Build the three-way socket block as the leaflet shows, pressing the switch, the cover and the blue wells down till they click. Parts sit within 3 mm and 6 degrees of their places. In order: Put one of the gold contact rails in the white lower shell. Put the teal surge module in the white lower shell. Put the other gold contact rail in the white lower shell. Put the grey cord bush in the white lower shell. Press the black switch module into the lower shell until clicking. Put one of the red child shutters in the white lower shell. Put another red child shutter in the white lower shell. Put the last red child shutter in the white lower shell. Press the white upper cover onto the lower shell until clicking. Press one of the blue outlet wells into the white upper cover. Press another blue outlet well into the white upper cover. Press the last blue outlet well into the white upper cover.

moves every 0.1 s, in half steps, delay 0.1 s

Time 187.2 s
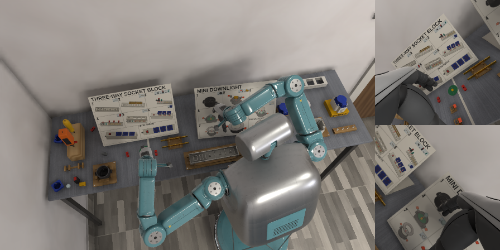C560 R524817432500600500464500593096t515488623i521606624m504606625e597770445 L444818380500600500536500407096t515512623i521394624m504394625e450820305

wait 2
R500502500 L500502500
Re500494500 Le504492493
Le506488490
Re501488498 Le509484485
Re501488498 Le511482483
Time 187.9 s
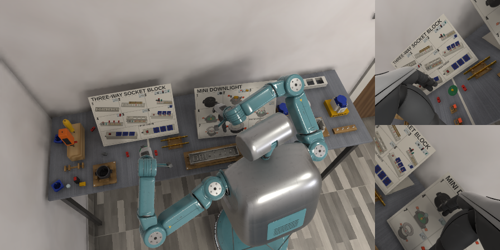C560 R524817432500600500464500593096t515488623i521606624m504606625e597769445 L444818380500600500535500406096t515512623i521394624m504394625e450819304

R499502502e502484497 L499502502e512478481
Re502482497 Le513476480
Re502480497 Le513474480
Re502478497 Le514470478
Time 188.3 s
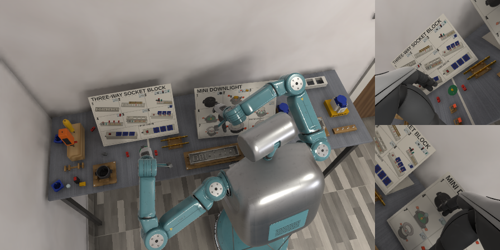C560 R524817432500600500465500593096t515488623i521606624m504606625e597766444 L444818380500600500535500407096t515512623i521394624m504394625e453814300

Re501478494 Le512466477
Re501478494 Le513470480
Re500480496 Le511472483
Re500478496 Le510468480
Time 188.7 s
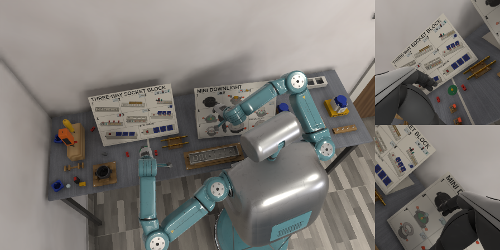C560 R524818432500600500464500593096t515488623i521606624m504606625e597761443 L444818380500600500536500407096t515512623i521394624m504394625e455808295

Re499476494 Le510464480
Re500474493 Le510460480
Re499476494 Le509462482
Re499478494 Le508462484
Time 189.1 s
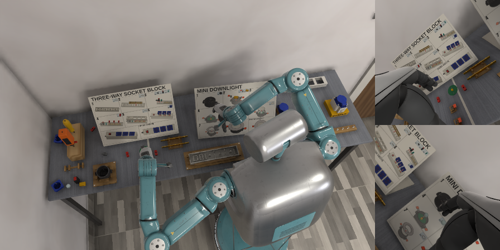C560 R524817432500600500464500593096t515488623i521606624m504606625e597756442 L444818380500600500536500407096t515512623i521394624m504394625e457800291

Re497476493 Le508460484
R500500500e497476493 Le507458485
Re497476493 Le506456487
Re497476493 Le506456487
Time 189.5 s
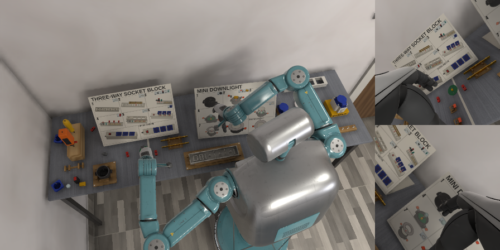C560 R524818432500600500464500593096t515488623i521606624m504606625e597751440 L444818380500600500536500407096t515512623i521394624m504394625e459791288

R500500500e497476493 L500498500e504458490
Re497480493 Le503464492
Re497484493 Le501470494
R500498500e498488496 Le500476496
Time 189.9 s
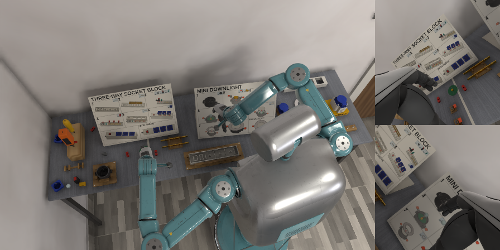C560 R524818432500600500464500593096t515488623i521606624m504606625e596746439 L444818380500600500535500407096t515512623i521394624m504394625e460782286

Re498490496 L500498500
Re499490497 Le500482496
Re498494499 Le499488497
hold
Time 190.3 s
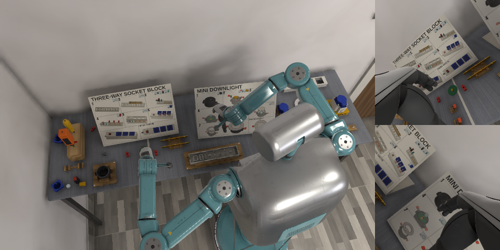C560 R524817432500600500464500593096t515488623i521606624m504606625e595744438 L444818380500600500536500407096t515512623i521394624m504394625e460778285

hold
hold
hold
hold
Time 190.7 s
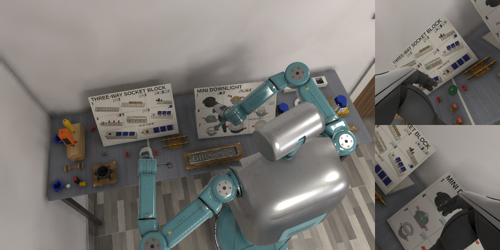C560 R524818432500600500464500593096t515488623i521606624m504606625e595744438 L444818380500600500536500407096t515512623i521394624m504394625e460777285

Li499500500m500508500
Li497500500m500530494
Li495500500m501553474
Li495500500m502551454
Lm501529458
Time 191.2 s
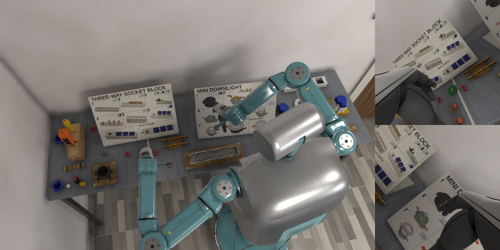C560 R524817432500600500464500593096t515488623i521606624m504606625e595743438 L444818380500600500536500407080t515512623i517395624m505439609e460777285

hold
Lm501501492
Lm500501497
hold
Lm500500499
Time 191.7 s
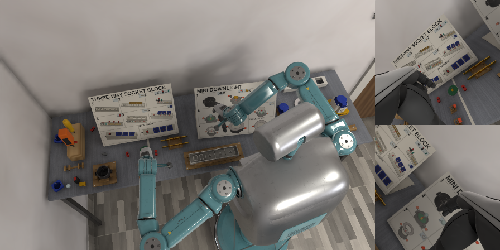C560 R524817432500600500464500593096t515488623i521606624m504606625e595743438 L444818380500600500536500407072t515512623i515395624m506456575e460777285

Ri498500500m500487500
Ri496500500m500461491
Ri495500500m501444468
Rm502454454
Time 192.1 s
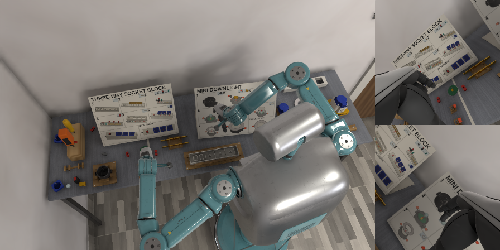C560 R524817432500600500464500593094t515488623i519605624m504589624e595743438 L444818380500600500536500407072t515512623i515395624m506456574e460777285

Ri498500500m502478461
hold
Rm500499493
hold
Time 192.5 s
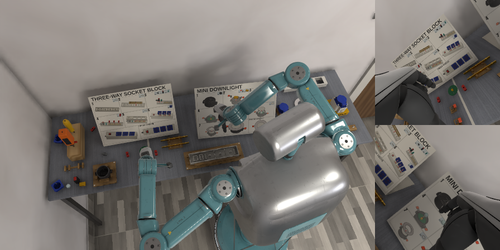C560 R524817432500600500464500593072t515488623i516605624m506544576e595743438 L444818380500600500536500407072t515512623i515395624m506456574e460777285

Rm500500499
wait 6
R500502493494502501500
R502510478481506505500e507506507
R505516458464510508500e516510512
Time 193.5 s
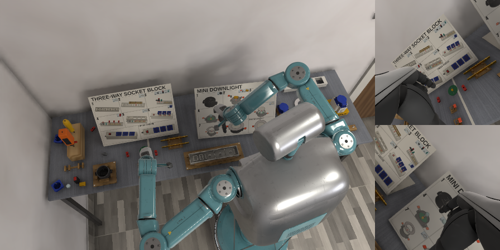C560 R524818431499600497466503594072t515488623i516606624m506544575e595744438 L444818380500600500536500407072t515512623i515395624m506456574e460777285

R507516439448516512500e524514517
R506510419431524513500e531518522 Le500502500
R502494405417532517500e536518525
R498472397407540518500e543528526
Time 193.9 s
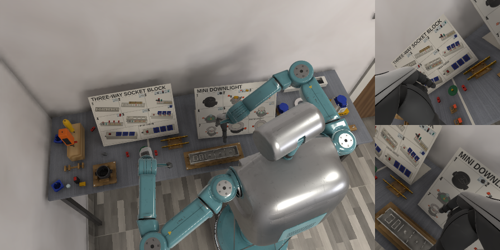C560 R524820415486589456477540589072t515488623i516606624m506544575e600746441 L444818380500600500536500407072t515512623i515395624m506456574e460777285

R492446399398548517500e550534529 Le501496498
R485420413390554514500e554536526
R481396436387560512500e556538523
R478382467384564508500e562540522
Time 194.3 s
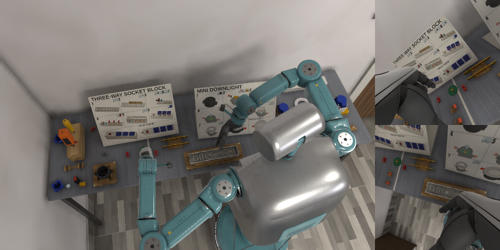C560 R520805393452534419494591541072t515488623i516606624m506544575e610752447 L444818380500600500536500407072t515512623i515395624m506456574e460777285

R478378501386564505500e562538517
R480386532392560499500e560536514
R485400554401556497500e553536509
R493420569409552495500e552536507
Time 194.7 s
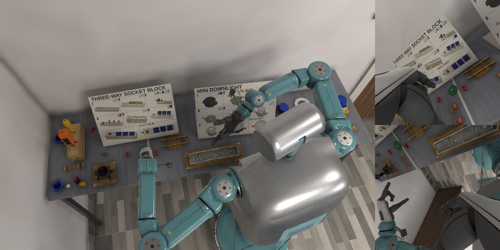C560 R515780394421479442494596473072t515488623i516606624m506544575e623759450 L444818380500600500536500407072t515512623i515395624m506456574e460776285

R498442572420544495500e545530504
R501460567437536496500
R502474553453526497500
R504486535469516497500
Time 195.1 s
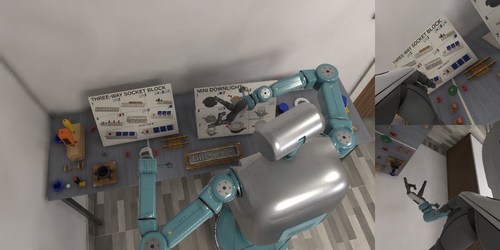C560 R514765413408461495477563426072t515488623i516606624m506544575e632765451 L444818380500600500536500407072t515512623i515395624m506456574e460777285

R502494515484508499500
hold
R500500500
hold
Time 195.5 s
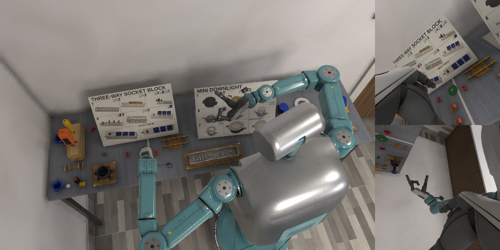C560 R514764416408461504473554420072t515488623i516606624m506544575e635767451 L444818380500600500536500407072t515512623i515395624m506456574e460777285

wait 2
R500500504498502499500
R500496514489506498500
R504492531476514497500
R511492551458522495500
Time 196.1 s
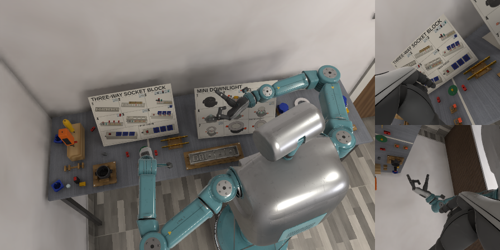C560 R514763419408462510471550418072t515488623i516606624m506544575e635767451 L444818380500600500536500407072t515512623i515395624m506456574e460777285

R517494572441530492500
R524502590428538491500
R536516602417546489500e543528491
R550538609408550485500e554532489
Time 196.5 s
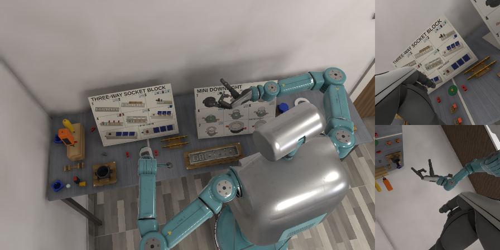C560 R519764437413481546451512413072t515488623i516606624m506544575e642770450 L444818380500600500536500407072t515512623i515395624m506456574e460777285

R566562607401552481500e556528485
R579582596398556479500e558526482
R593598574396556478500e559524478
R604608548398556475500e560520476
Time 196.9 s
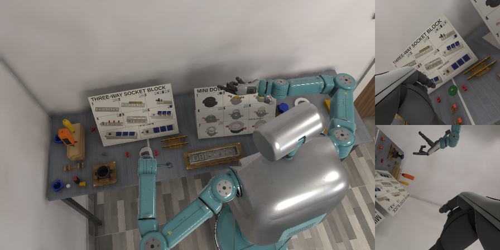C560 R536780459440537570420466450072t515488623i516606624m506544575e654776447 L444818380500600500536500407072t515512623i515395624m506456574e460777285

R608610522404552473500e556516474
R608602496412548471500e552512473
R605590478420544469500e545508474
R598576464431538471500e539504475
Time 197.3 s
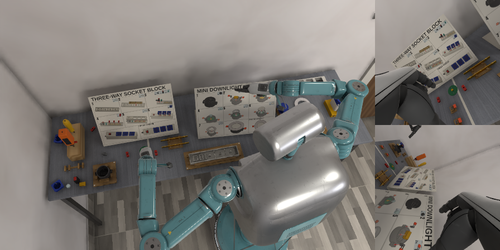C560 R561805461475587541406468509072t515488623i516606624m506544575e666780441 L444818380500600500536500407072t515512623i515395624m506456574e460777285

R584558460443532474500e532502480
R566542461455526477500e524502484
R548526468467518482500e518498490
R529514480480510490500e509498494
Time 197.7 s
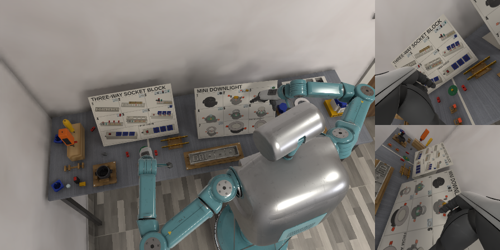C560 R579817451497600506408495539072t515488623i516606624m506544575e674781435 L444818380500600500536500407072t515512623i515395624m506456574e460777285

R512506491491504495500
hold
hold
hold
hold
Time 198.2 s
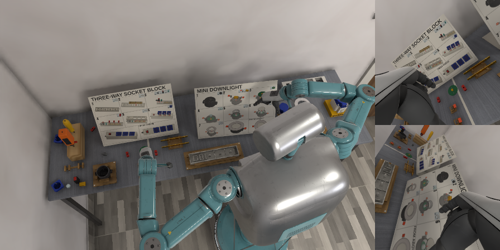C560 R581819449500600500409500542072t515488623i516606624m506544575e675781435 L444818380500600500536500407072t515512623i515395624m506456574e460777285

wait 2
R521516492500490500500t500505501i500496501 L513514525500502500500t500495502i500510502e486506519
R546532483500478500500t500510501i500490501 L525530551500504500500t500490502i500516502e470512540
R563546478499472502500t500512501i500488501 L535542573500506500500t500489501i500516501e457502562
R572552474499468502500t500513500i500487500 L540548584500506500500t500488500i500511500e450488580
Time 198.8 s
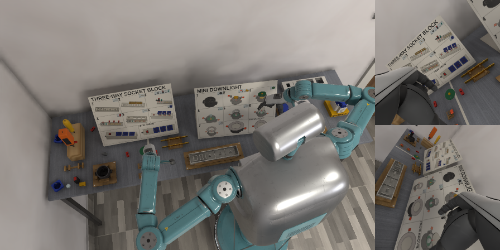C560 R588823446500600500405500532060t515495624i516598625m506544575e680780431 L447822387500600500534500406058t515505625i515407626m506456574e456778289

R578556473500464500500t500512500i500487500 L542550587500508500500t500490500i500511500e449468593
R575554474500464500500t500512500i500487500 L541548586502508501500t500489500i500511500
R566548477500470500500t500514500i500487500 L541550586502506501500t500489500i500511500
R553538483500476500500t500507500i500494500m500500499 L542554585500506500500t500490500i500512500e476412645
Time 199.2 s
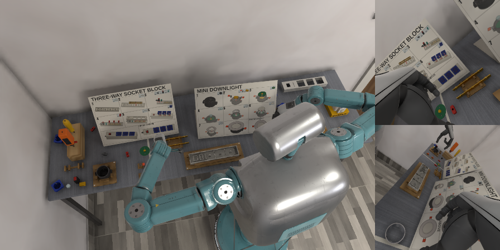C560 R604835440499600500400499507037t515510624i516581625m506544575e693776417 L456833405500600500529500404038t515492625i515421626m506456574e446771310

R531522491500486500500t501523496i501478496m500500497 L542556585500506500500t500491500i500512500e490426656
Rt500501500i500498500m500499500 L542556585500508500500t500491500i500506500e509448656
Rt500502500i500497500m500500501 L542564580501508498500t500490500i500506500e522478647
Rt499493502i499509502e499500502 L536566574503506499500t500489500e530500629
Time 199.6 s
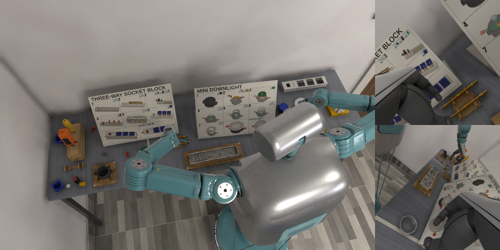C560 R609839438499600500400499499017t516523624i516569624m506543573e696773412 L465845423499600499524499403021t515480625i515433626m506456574e444755342

L529566556503506499500t500495499i501508498e529518598
Rt500498500 L520560536t502480494i504522492m500500498e528518576
Ri500501500 L510536518501502498500t500497500i500499500m500500501e519508545
Lt500490497i500506498m500500499
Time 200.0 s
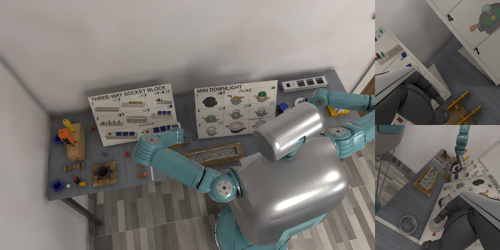C560 R609839438500600500400500499025t515519625i515575626m506544574e696773412 L471858434500600500520500402000t516465622i518448622m506456573e451757366

Lt499507502i497488503m500500501
Lt499505502i498493502
hold
L496498500499500502500t500502501
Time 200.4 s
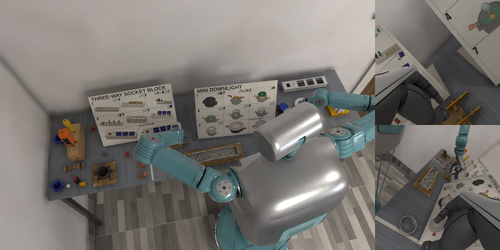C560 R609839438499600500400499499025t515519624i515575626m506544574e696773412 L471859434500600500520500402007t515469624i515438625m506456574e452757368

L482490496500496504500i500499500
L464480490500490507500
L446470481499486509500e485482463
Re500500500 L432462472498482511500e482480449
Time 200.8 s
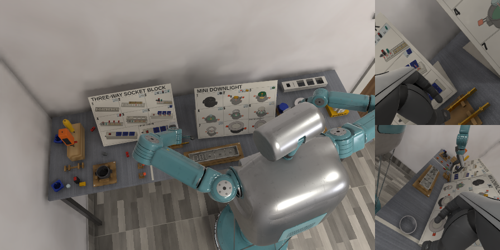C560 R609839438499600500400499499025t515519624i515575626m506544574e696773412 L466856433496600500524501403008t515470625i515437625m506456574e451755366

L424456460495478511500e484478443
L422454447494476510500e484476434
L425452435491474506500e484480420
L436456425489472503500e485490411
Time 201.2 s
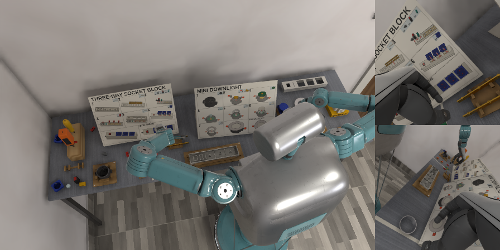C560 R609839439499600500400499499025t515519624i515575626m506544574e696773412 L449846423489599495540500408008t515470625i515437625m506456574e447750353

L452460421488476500500e489498411
L465458431492484502500e494506411
L477458446496492502500e497518414
L491464454498498499500e500534420
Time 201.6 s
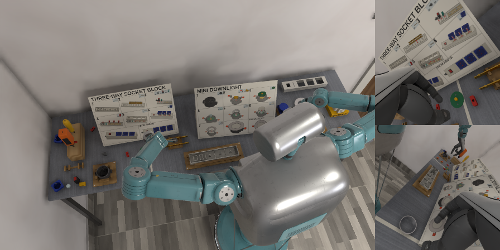C560 R609839438499600500400499499025t515519624i515575626m506544574e696773412 L440838409490599488553495415008t515470625i515437625m506456574e444750333

L506470464499502494500e502544428
L523476474500508493500e505556439
L538480484501514491500
R500500500 L550482496501518491500
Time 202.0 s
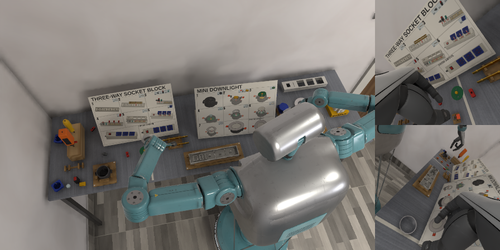C560 R609839438499600500400499499025t515519624i515575626m506544574e696773412 L441831401493599488551493414008t515470625i515437625m506456574e444760316

L557482507504522490500e507562485
L563480513504526490500e506572494
L567478518505530491500e507572504
L565476521507530493500e506562513
